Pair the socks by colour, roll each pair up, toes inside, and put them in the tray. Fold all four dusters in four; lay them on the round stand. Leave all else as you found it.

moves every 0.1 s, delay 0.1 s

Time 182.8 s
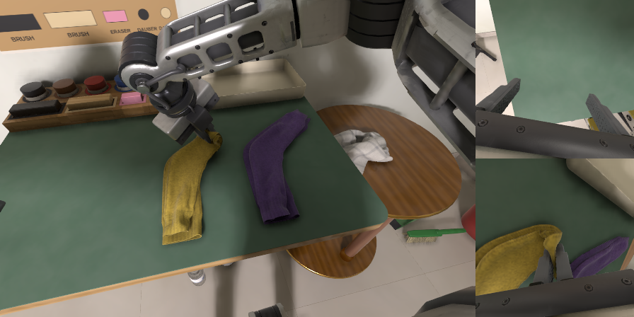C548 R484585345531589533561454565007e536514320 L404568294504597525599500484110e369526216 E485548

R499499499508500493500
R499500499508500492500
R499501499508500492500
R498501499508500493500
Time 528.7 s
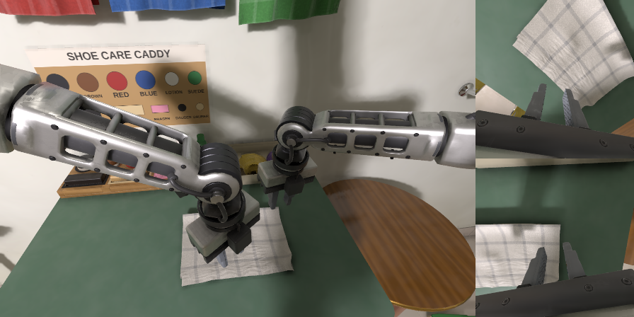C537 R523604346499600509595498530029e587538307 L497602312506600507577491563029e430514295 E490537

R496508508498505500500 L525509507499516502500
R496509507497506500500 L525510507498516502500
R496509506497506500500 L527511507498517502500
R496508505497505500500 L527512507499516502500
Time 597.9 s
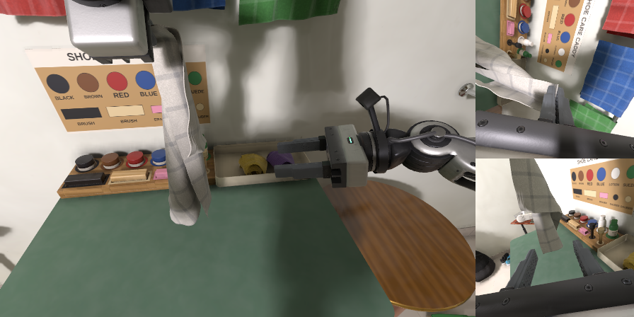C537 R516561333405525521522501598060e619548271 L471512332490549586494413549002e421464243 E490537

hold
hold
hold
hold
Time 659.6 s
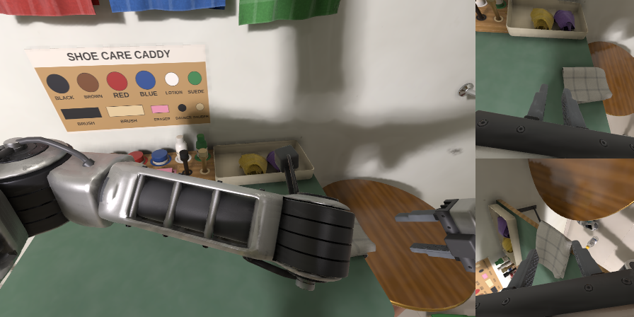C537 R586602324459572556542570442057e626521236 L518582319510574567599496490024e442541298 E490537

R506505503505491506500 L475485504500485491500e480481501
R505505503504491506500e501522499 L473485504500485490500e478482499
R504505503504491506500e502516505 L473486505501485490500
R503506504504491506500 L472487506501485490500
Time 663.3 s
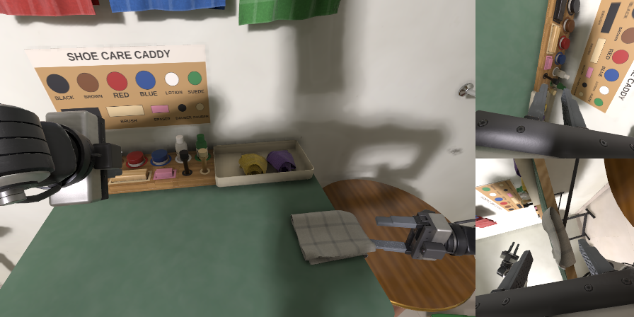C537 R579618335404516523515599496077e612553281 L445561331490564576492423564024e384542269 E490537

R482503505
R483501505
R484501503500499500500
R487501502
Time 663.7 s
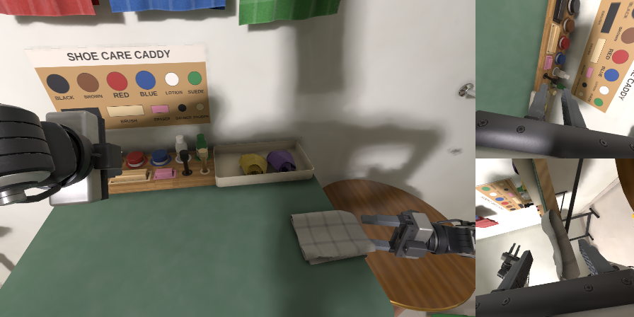C537 R572619337404514523513599496077e611555282 L445561331490564576492423564024e384542269 E490537

R490501502
R495500501
hold
hold
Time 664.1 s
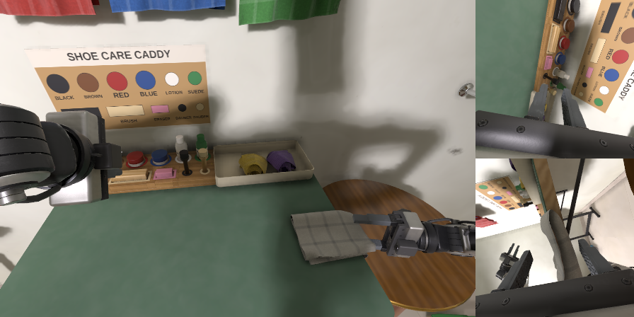C537 R568620338403514522513599496077e610555283 L445561331490564576492423564024e384542269 E490537

R500500500500500500493
hold
R500500500500500500493
hold
R500500500500500500493
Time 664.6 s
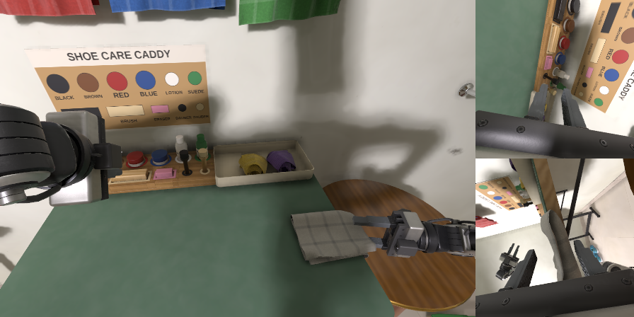C537 R568620338403514522513599496062e610555283 L445561331490564576492423564024e384542269 E490537

hold
R500500500500500500493
hold
R500500500500500500493
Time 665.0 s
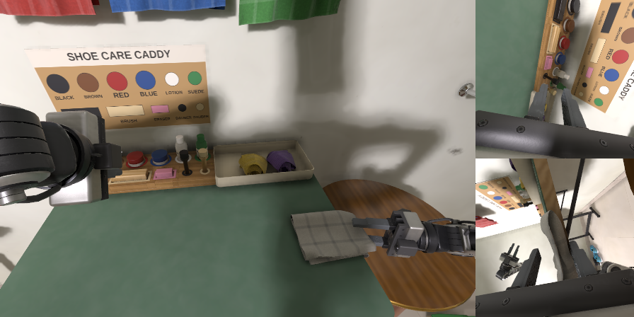C537 R568620338403514522513599496048e610555283 L445561331490564576492423564024e384542269 E490537

hold
R500500500500500500493
hold
R500500500500500500493
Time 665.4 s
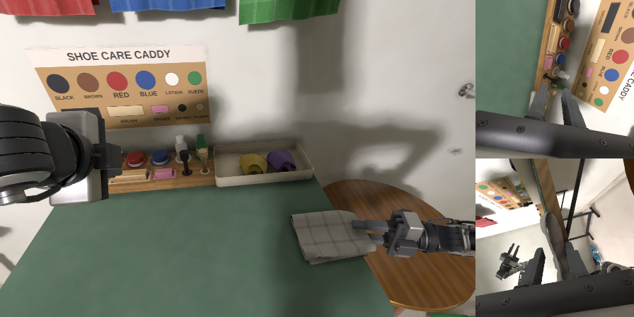C537 R568620338403514522513599496035e610555283 L445561331490564576492423564024e384542269 E490537

hold
R500500500500500500493
hold
R500500500500500500493
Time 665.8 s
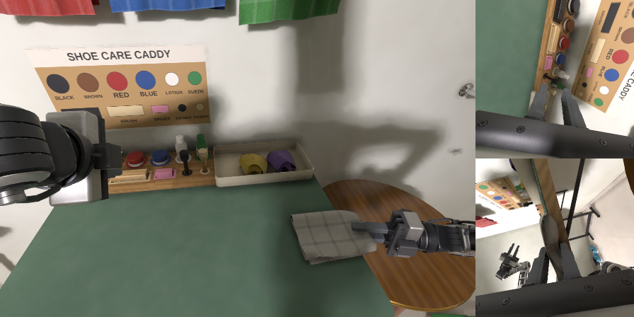C537 R568620338403514522513599496021e610555283 L445561331490564576492423564024e384542269 E490537

hold
R500500500500500500495
hold
R499499500500500500497
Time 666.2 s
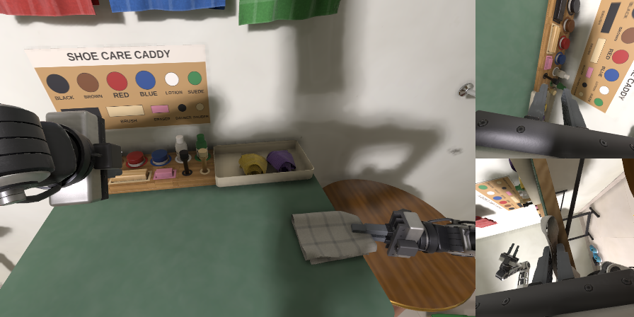C537 R568620338404514522514599496009e610555283 L445561331490564576492423564024e384542269 E490537

hold
R498499500500500500497
hold
hold
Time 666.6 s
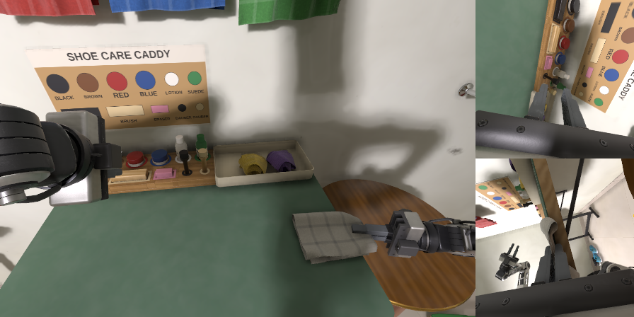C537 R568620338404514522514599496004e610554283 L445561331490564576492423564024e384542269 E490537

R500500500500500500504
hold
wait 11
R500496501500500498500
R499491500501500495500
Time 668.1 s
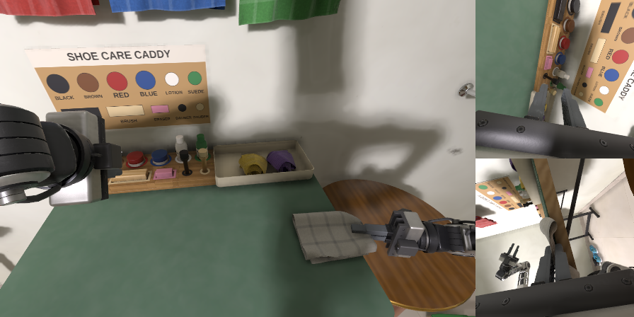C537 R568619338404515522514599496004e611554283 L445561331490564576492423564024e384542269 E490537

R499486500501500492500
R499482500501500490500
R499480500501501488500
R499479499501501487500
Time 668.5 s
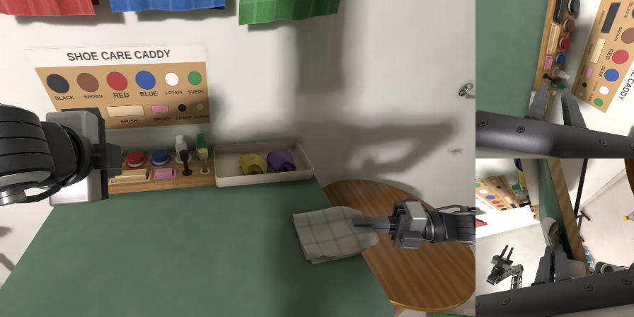C537 R568613338406526523527596498004e616546278 L445561331490564576492423564024e384542269 E490537

R498478499501502488500
R497479499501502488500
R496479499501502488500
R496479500501503488500
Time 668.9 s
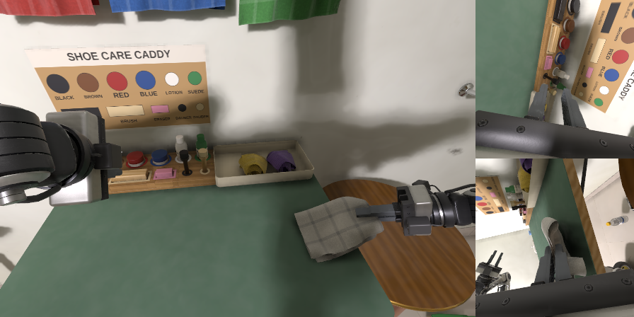C537 R567603337414543526544590498004e622537267 L445561331490564576492423564024e384542269 E490537

R496479500501503488500
R498479499501502488500
R500479500500503488500
R502479501500505488500
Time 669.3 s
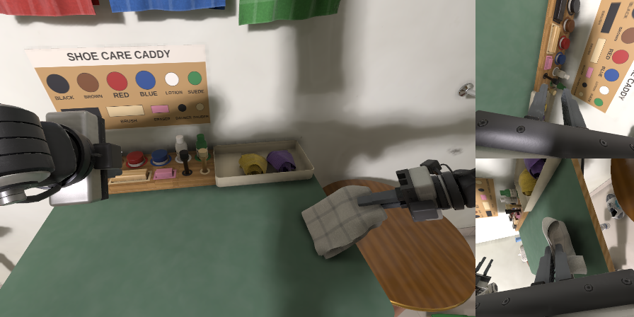C537 R565594337424557530559580497004e625535257 L445561331490564576492423564024e384542269 E490537

R504477501500507489500
R506474500499508490500
R508475500499508491500
R510477500499508491500
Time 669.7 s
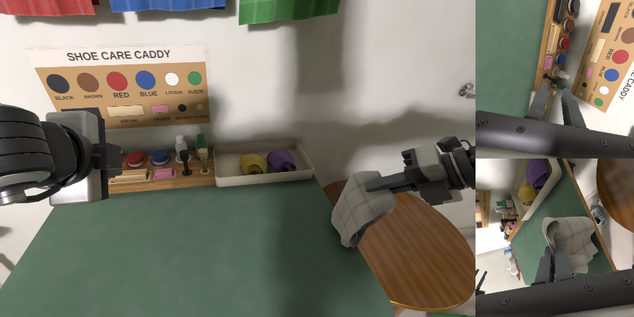C537 R567583337438569537571570490004e626535251 L445561331490564576492423564024e384542269 E490537

R510481501499508490500
R511486502499509490500
R511493504499510494500
R512499505499511497500e499503498
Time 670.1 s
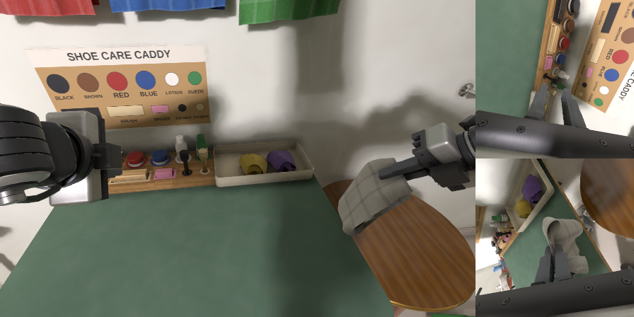C537 R572576338453577544578559480004e626534248 L445561331490564576492423564024e384542269 E490537

R514502507499512498500e500503497
R516503509499513498500e500502499
R518503510499513499500
R518504510499512499500
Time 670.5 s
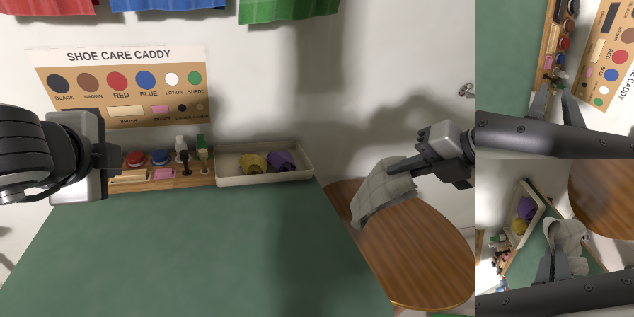C537 R578577341464579550574557465004e626535247 L445561331490564576492423564024e384542269 E490537

R512503507500507499500
hold
R500500500500501500500
hold
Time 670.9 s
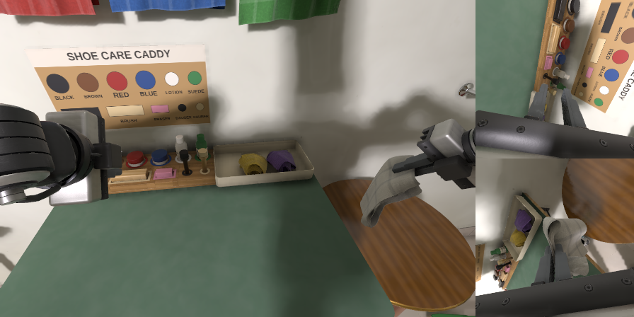C537 R582577344469579553571556458004e626535247 L445561331490564576492423564024e384542269 E490537

hold
hold
hold
hold
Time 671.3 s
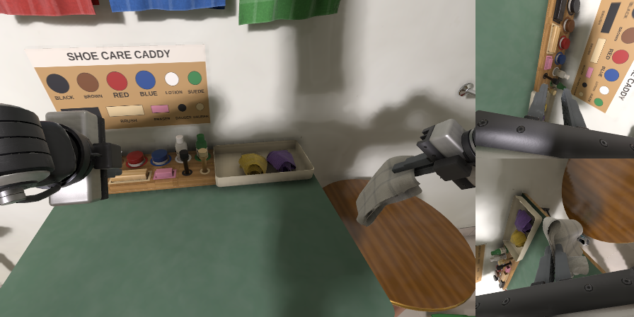C537 R582577344469579553571556458004e626535247 L445561331490564576492423564024e384542269 E490537

R510502506500505500500
R520504512499510499500
R524506514499512499500
R524507514499513499500
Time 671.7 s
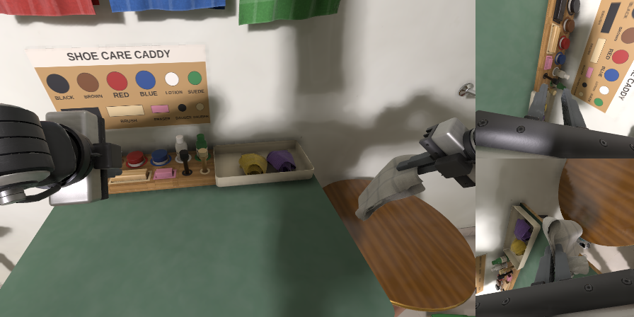C537 R588578347475579555567556451004e626535248 L445561331490564576492423564024e384542269 E490537

R525507515500513499500
R525507515500513499500
R524508514499513499500
R524508514499513499500
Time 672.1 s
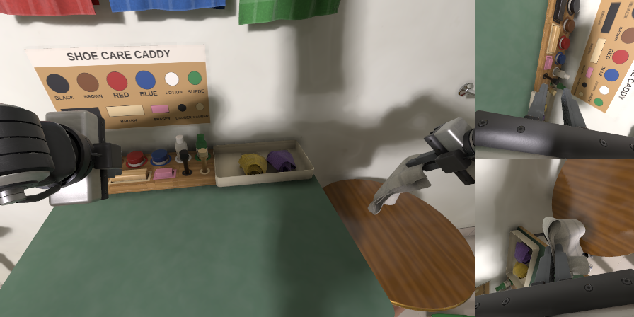C537 R600582354488580559556554437004e626534252 L445561331490564576492423564024e384542269 E490537

R523508514500513499500
R523510513500513499500
R523512513500513500500
R524515513500513500500
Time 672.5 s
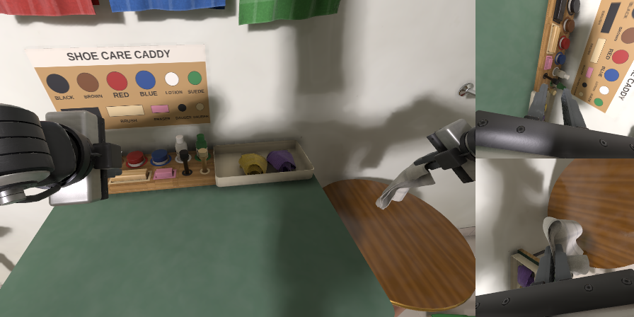C537 R610587360500580560543554427004e625534257 L445561331490564576492423564024e384542269 E490537

R524518513500512500500
R523519513500512500500
R521520512500511500500
R520521512500511499500
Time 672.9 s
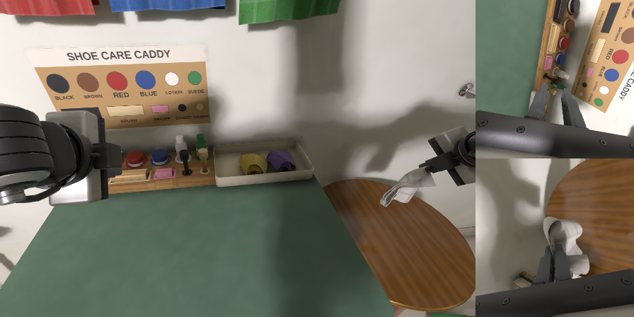C537 R619594365509580559530554421004e624534262 L445561331490564576492423564024e384542269 E490537

R520523511500511499500
R520523511500510500500
R519523510500510500500e493500520
R518523510500510500500e490502521
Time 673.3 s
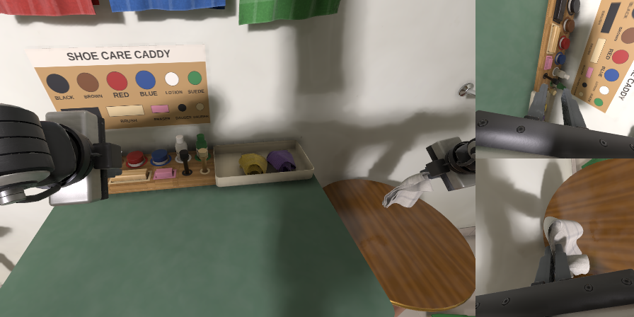C537 R629605370520581556517553417004e620535272 L445561331490564576492423564024e384542269 E490537

R517521511500509500500
R516522508500508500500
R513517507500507500500
R509512505500505500500
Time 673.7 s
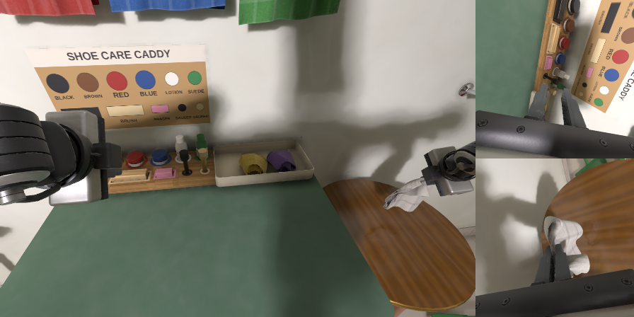C537 R635614374526581553506554416004e616538280 L445561331490564576492423564024e384542269 E490537

R504506502
hold
hold
hold
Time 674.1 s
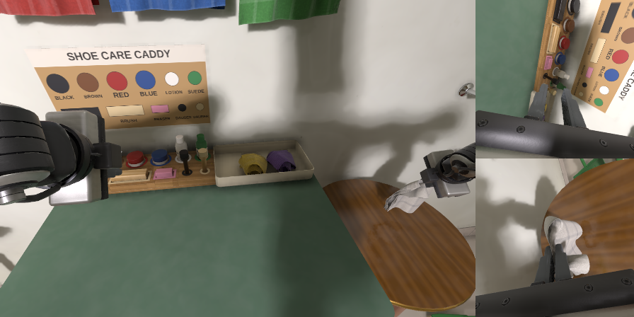C537 R637616374527580553505554416004e615539281 L445561331490564576492423564024e384542269 E490537

hold
hold
hold
hold
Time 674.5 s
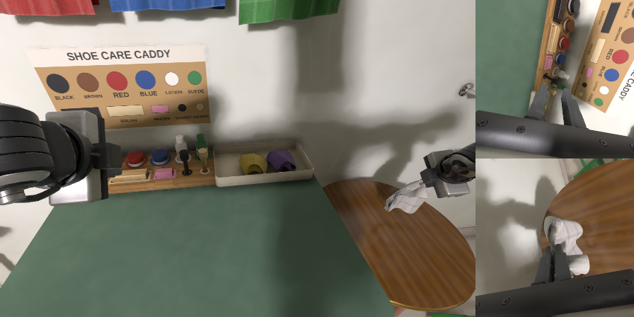C537 R637616374527580553505554416004e615539281 L445561331490564576492423564024e384542269 E490537

hold
hold
hold
R500500501e500505499
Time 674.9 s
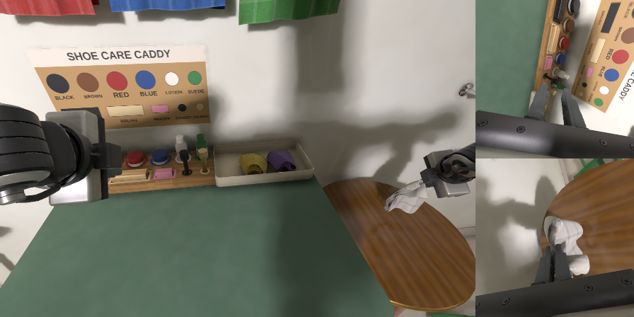C537 R637616374527580553505554416004e615539281 L445561331490564576492423564024e384542269 E490537

Re501509496
Re502512494
hold
Re501509495 L500499500
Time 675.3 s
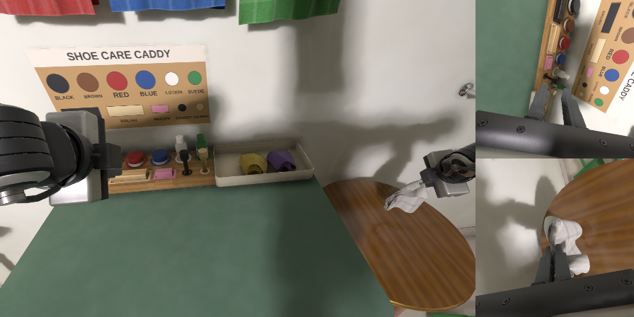C537 R637616375527581553505554416004e616543280 L445560331490564576492423564024e384542269 E490537

Re500510496
R501501499e500511496
Re500510496
Re500511497
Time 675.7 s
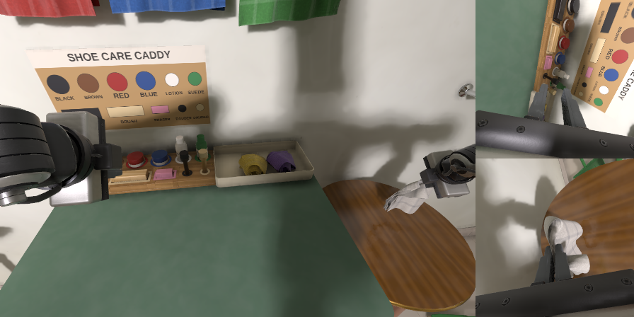C537 R637616374527581553505553416004e616548278 L445561331490564576492423564024e384542269 E490537

Re499512497
Re499511497
Re499510497
Re498512498
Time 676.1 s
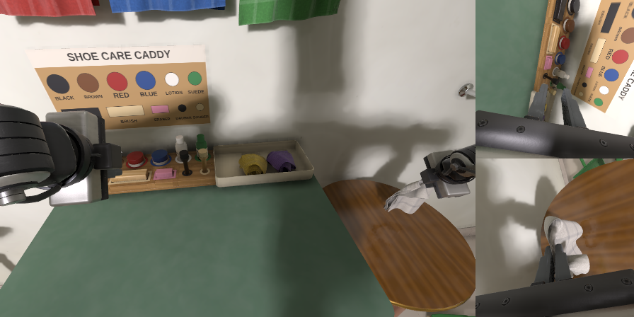C537 R637616374527581553505554416004e615551277 L445561331490564576492423564024e384542269 E490537

Re497513497
R500500500e496514498
Re496515498
Re495515498
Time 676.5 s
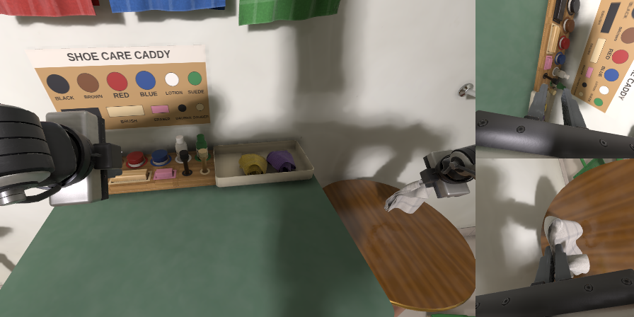C537 R637616374527581553505553416004e614557275 L445561331490564576492423564024e384542269 E490537

Re494516499
Re492517499
Re491518500
Re490517501
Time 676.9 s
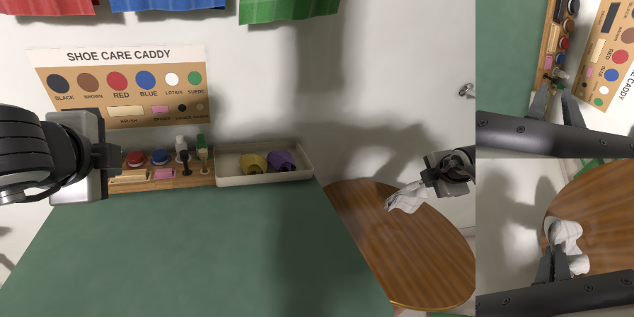C537 R637616374527581553505554416004e611565274 L445561331490564576492423564024e384542269 E490537

Re489517501
Re487518502
Re486518503
R500503500
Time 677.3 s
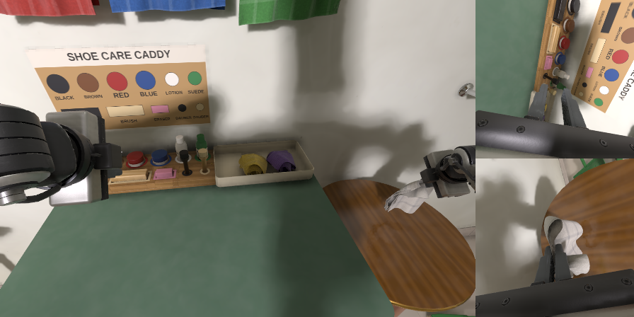C537 R637616374527581553505554416004e605573275 L445561331490564576492423564024e384542269 E490537

R500507499
R499512497501501500500
R498517494502501500500
R499519491
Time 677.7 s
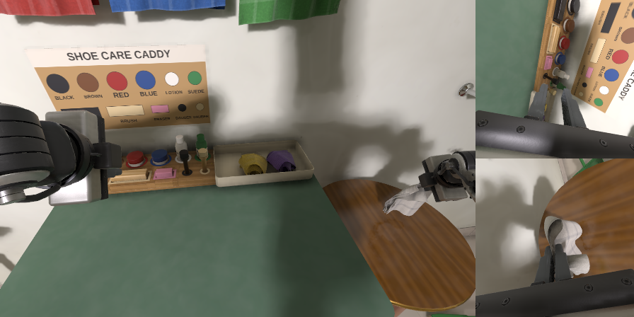C537 R636620374528580553504554416004e604575275 L445561331490564576492423564024e384542269 E490537

R500518488502500500500
R501515484503500501500
R501511480503500501500
R502506478503500500500
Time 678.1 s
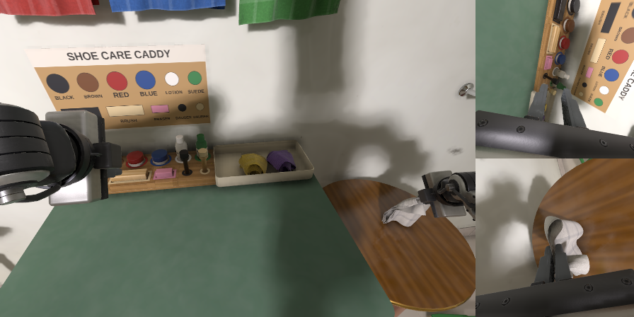C537 R636627367527578556504557418004e605578268 L445561331490564576492423564024e384542269 E490537

R503505477502500500500
R503505477502500501500
R503506478503500501500
R503509479503500500500
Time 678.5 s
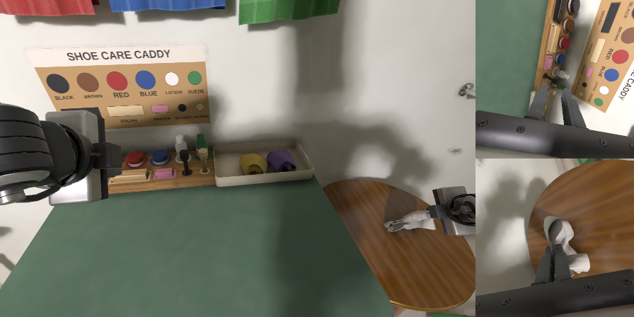C537 R637629357527576559504560420004e609579256 L445561331491564576492423564024e384542269 E490537

R503512480502500500500
R503513481502501501500
R502514481503501501500
R502516482503500500500
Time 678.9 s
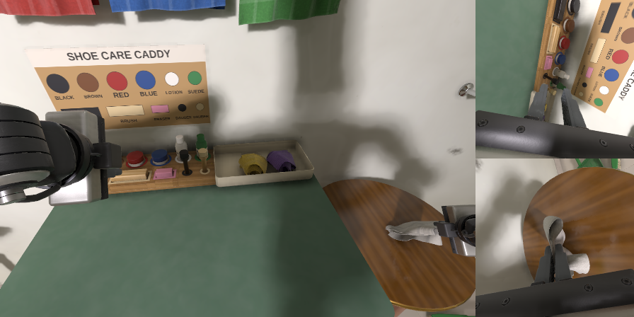C537 R639634349527574562503563423004e609580246 L445561331490564576492423564024e384542269 E490537

R502517483503500500500
R502517484503500500500e492508486
R501519485503500500500e492508488
R502520487503500501500e493507491
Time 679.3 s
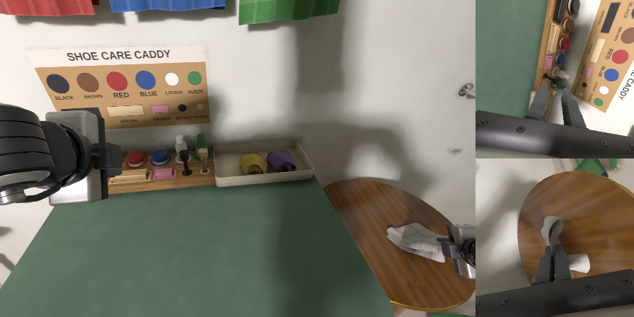C537 R639642341526571565503567426004e607583239 L445561331490564576492423564024e384542269 E490537

R502520488503500501500e494506493
R501520489503500500500e495504494
R501520490503500500500
R501517493503500501500
